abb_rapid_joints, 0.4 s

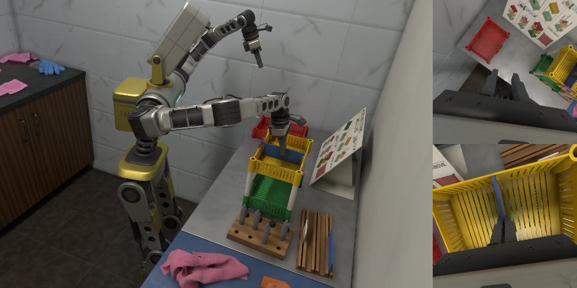R joints 112 12 -110 76 -81 77 74, 547 -48 229, 26 -7 -96, -23 -97 1, 3. L joints 144 65 -102 105 103 -104 -131, 406 332 440, 42 7 -91, 18 -98 0, 30. Torso joints 471. Base. Camera 399 -1223 936, -8 85 -52, 98 15 9
T_ROB_R: MoveAbsJ [111.5,12.2,-110.2,75.9,-80.6,76.9,74.2], vmax, fine, tool0;
T_ROB_R: g_MoveTo 3.0;
T_ROB_L: MoveAbsJ [144.1,64.8,-102.1,104.6,102.5,-103.7,-131.3], vmax, fine, tool0;
T_ROB_L: g_MoveTo 29.6;
Set_torso [471.1];
Set_base [0.0,0.0,0.0];

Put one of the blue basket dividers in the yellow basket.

T_ROB_R: MoveAbsJ [111.2,12.2,-110.1,75.4,-80.1,77.1,73.8], vmax, fine, tool0;
T_ROB_R: g_MoveTo 30.4;
